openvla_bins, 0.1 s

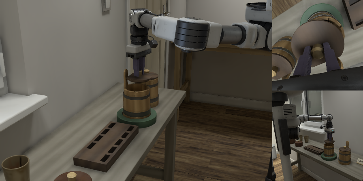R 12 -74 1354, 1 94 35, -59 29 -76, 25. Base. Camera 613, 0 -94 -35

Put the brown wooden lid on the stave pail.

128 131 129 128 128 128 0 128 128 128
